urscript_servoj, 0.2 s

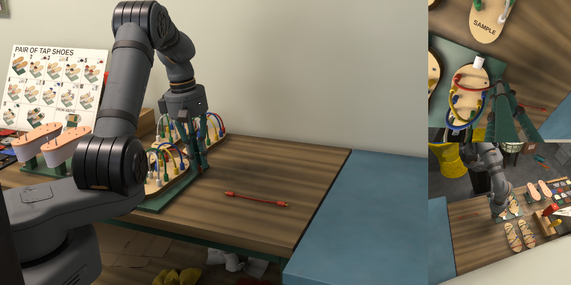R joints 40 -53 40 84 -27 67 -67, 601 -42 37, 3 -12 -99, 91 -40 7, 14. Torso joints 652. Base. Camera -460 -629 598, 82 42 -39, 43 -90 -6
servoj([0.7031, -0.9283, 0.6902, 1.4604, -0.4641, 1.1695, -1.1689])
rq_move(228)
set_torso([0.652])
set_base([0.000, 0.000, 0.0000])

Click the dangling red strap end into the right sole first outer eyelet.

servoj([0.7148, -0.9034, 0.6664, 1.4433, -0.3978, 1.1995, -1.2580])
rq_move(255)
